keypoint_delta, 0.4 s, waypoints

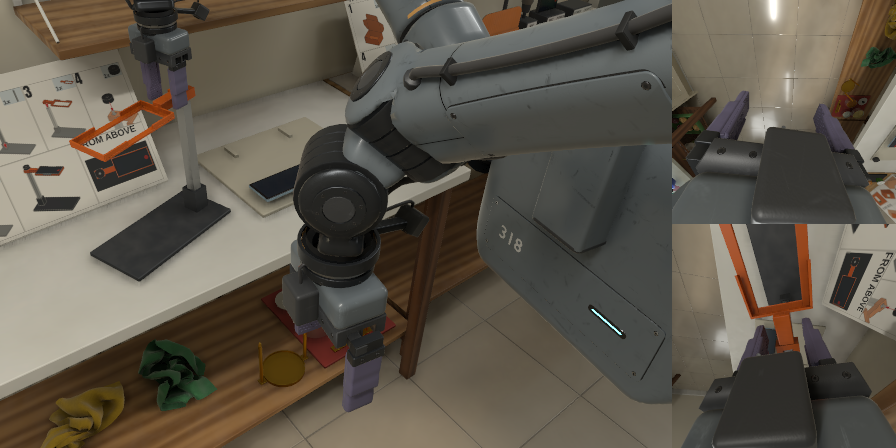R -279 491 982, 0 100 0, -85 0 52, 50. L 17 467 386, 0 100 0, -47 0 88, 94. Base. Camera 771, 3 62 79, 100 -5 0

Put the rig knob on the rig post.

R510447507511500493487500508 L500500500 B500500500
